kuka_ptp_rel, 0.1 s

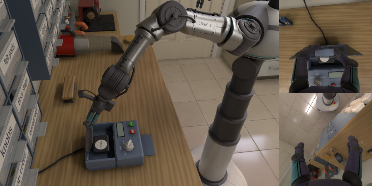R joints 159 17 48 111 -29 -69 -34, 254 -64 323, 0 0 -100, 0 100 0, 83, tips 0 -50 96, 8 49 97, -8 49 97. L joints 118 37 -53 72 79 -33 15, 286 594 144, 37 37 -85, 60 -79 -8, 30, tips 0 22 96, 8 -14 95, -8 -25 97. Torso joints 407. Camera -146 927 697, 45 -62 -64, -80 -60 2

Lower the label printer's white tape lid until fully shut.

R: PTP_REL {A1 0.04, A2 0.01, A3 0.01, A4 0.06, A5 0.01, A6 0.02, A7 0.04}
L: PTP_REL {A1 2.39, A2 0.06, A3 0.66, A4 4.18, A5 2.90, A6 2.01, A7 -5.63}
L: GRIP(16.8)
L: SET_thumb({thumb_x 0.0, thumb_y 1.1, thumb_z 1.2})
